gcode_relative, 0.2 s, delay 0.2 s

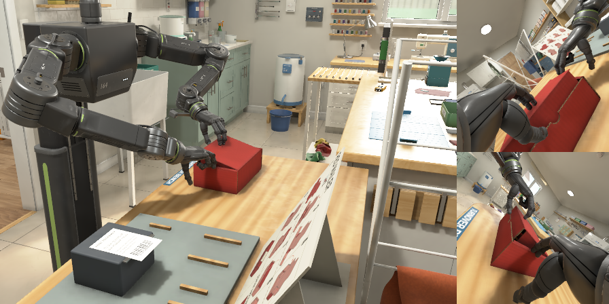R 492 -146 66, 19 34 -92, 45 80 39, 70, tips 13 -2 104, 20 81 105, 5 80 106, -9 34 56, -18 33 50. L 468 23 98, 38 -21 -90, -82 38 -43, 41, tips 14 -13 104, 20 -67 105, 5 -67 105, -8 -35 51, -18 -34 46. Base. Camera 943 -1160 535, -32 88 -34, 94 35 2

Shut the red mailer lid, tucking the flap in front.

T1 G91 G1 X0.0 Y0.0 Z0.0 A0.0 B0.0 C0.0 S54.8
T2 G91 G1 X-4.6 Y0.5 Z-8.2 A2.5 B5.2 C0.2 S47.6
T2 M100 (middle) -0.1 -0.9 0.0
